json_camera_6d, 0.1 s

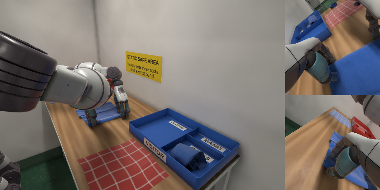R -285 146 876, -6 91 42, -59 -37 72, 35, tips 21 29 154, 30 84 155, 6 84 155. L -134 112 972, -4 92 40, -58 -34 74, 35, tips 21 -30 153, 29 -86 155, 6 -85 154. Base. Camera 477, 1 -93 -36
{"right": {"position": [-0.285, 0.146, 0.876], "rotation": [-0.807, 0.202, -0.555, -0.587, -0.370, 0.720], "gripper": 0.035, "thumb": [0.021, 0.029, 0.154], "index": [0.030, 0.084, 0.155], "middle": [0.006, 0.084, 0.155]}, "left": {"position": [-0.134, 0.112, 0.972], "rotation": [-0.812, 0.205, -0.547, -0.583, -0.342, 0.737], "gripper": 0.035, "thumb": [0.021, -0.030, 0.153], "index": [0.029, -0.086, 0.155], "middle": [0.006, -0.085, 0.154]}, "base": [0.000, 0.000, 0.000]}

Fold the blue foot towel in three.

{"right": {"position": [-0.287, 0.146, 0.880], "rotation": [-0.807, 0.203, -0.555, -0.588, -0.378, 0.715], "gripper": 0.023, "thumb": [0.021, 0.037, 0.154], "index": [0.030, 0.078, 0.155], "middle": [0.006, 0.078, 0.155]}, "left": {"position": [-0.136, 0.112, 0.977], "rotation": [-0.812, 0.204, -0.547, -0.582, -0.352, 0.733], "gripper": 0.027, "thumb": [0.021, -0.034, 0.153], "index": [0.030, -0.081, 0.155], "middle": [0.006, -0.080, 0.154]}, "base": [0.000, 0.000, 0.000]}
